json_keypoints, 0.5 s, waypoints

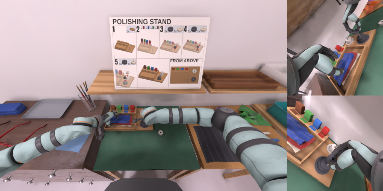R 496 -5 86, 1 10 -100, 100 0 1, 25, tips 13 20 104, 18 58 105, 3 58 105. L 458 181 118, 22 -13 -97, -84 48 -26, 36, tips 13 -15 105, 18 -63 105, 3 -64 105. Base. Head 0 37. Camera 141 1 642, 72 0 -69, 0 -100 0
{"right": {"points": [495.6, -16.6, 205.9, 474.0, -5.1, 86.3, 518.9, -5.0, 86.7], "thumb": [13.0, 20.3, 104.2], "index": [18.3, 57.7, 104.9], "middle": [3.1, 57.9, 104.9]}, "left": {"points": [431.5, 196.2, 234.2, 434.5, 193.9, 111.0, 481.7, 167.1, 125.5], "thumb": [12.9, -14.6, 104.6], "index": [17.6, -63.2, 105.1], "middle": [3.3, -63.5, 105.2]}, "base": [0.0, 0.0, 0.000], "head": [-0.002, 0.650]}

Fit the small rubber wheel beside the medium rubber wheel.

{"right": {"points": [495.5, -17.0, 199.7, 481.4, -6.7, 80.1, 511.3, -6.6, 80.3], "thumb": [14.0, 35.7, 100.0], "index": [17.3, 47.5, 102.1], "middle": [3.3, 52.6, 103.2]}, "left": {"points": [431.5, 196.3, 234.2, 434.5, 194.0, 111.0, 481.7, 167.2, 125.5], "thumb": [13.1, -14.1, 104.6], "index": [17.6, -63.7, 105.1], "middle": [3.3, -63.6, 105.2]}, "base": [0.1, 0.0, 0.000]}
